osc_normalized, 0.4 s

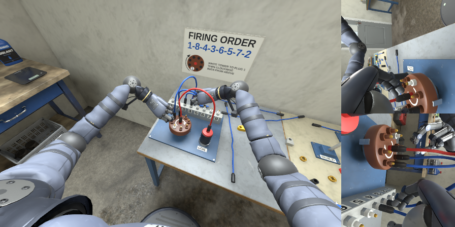R 684 0 155, 65 31 -69, -48 87 -6, 27, tips 15 26 124, 24 68 125, 6 68 125, -10 40 66, -22 39 59. L 538 133 158, 48 -46 -75, 72 69 5, 26, tips 15 -26 124, 24 -67 126, 6 -67 125, -10 -41 66, -22 -39 60. Base. Camera 127 20 638, 65 16 -74, 24 -97 0

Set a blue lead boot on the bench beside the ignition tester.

[0.000, -0.403, 0.238, -0.001, 0.000, 0.013, 0.45, 0.000, 0.000, 0.000, 0.000, 0.000, 0.000, 0.000, 0.000, 0.000, 0.000, 0.000, 0.000, 0.000, 0.000, 0.000, -0.234, 0.056, 0.155, -0.010, 0.007, -0.020, 0.45, 0.000, 0.000, 0.000, 0.000, 0.000, 0.000, 0.000, 0.000, 0.000, 0.000, 0.000, 0.000, 0.000, 0.000, 0.000, 0.000, 0.000, 0.000]
